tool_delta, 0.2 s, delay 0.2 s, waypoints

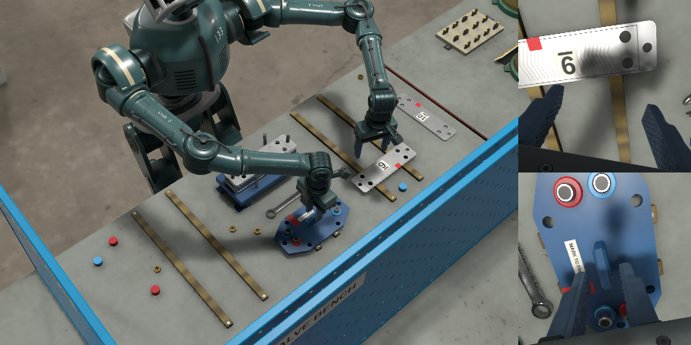R 149 1470 981, 0 100 0, 64 0 -77, 29. L 325 1442 1182, -1 100 1, -95 0 -32, 76. Base. Camera 2364, 0 80 61, 100 0 0

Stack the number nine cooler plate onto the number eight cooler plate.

R499500500501500500500 L511448551500501469500 B500500500
